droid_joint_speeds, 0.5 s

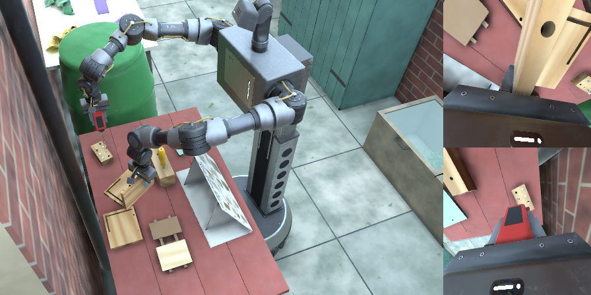R joints 102 20 -121 61 -69 25 50, 659 -276 244, 1 5 -100, 99 -13 0, 42. L joints 92 0 -119 64 -61 16 3, 598 50 139, -1 -6 -100, 42 -91 5, 15. Torso joints 834. Base. Camera 885 1091 1576, -35 -56 -75, -87 50 4

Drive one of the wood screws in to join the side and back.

[-0.19, 0.84, 0.66, 1.01, 0.68, 0.12, 0.24, 0.71, -0.11, 1.09, 0.62, 0.94, 0.55, 0.19, 0.08, 1.00, -0.001, 0.000, 0.000, 0.000]
